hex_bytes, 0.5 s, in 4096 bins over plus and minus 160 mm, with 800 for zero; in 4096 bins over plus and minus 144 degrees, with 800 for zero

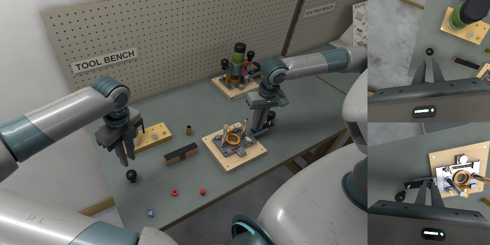R 299 699 668, 0 100 0, -99 0 -17, 14. L -174 614 442, -1 100 -1, 56 1 83, 20. Base. Camera 761, 0 71 70, 100 0 0

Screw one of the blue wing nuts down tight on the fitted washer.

8038018017FA800B53FFF7FD8037FE800800800D84800800800
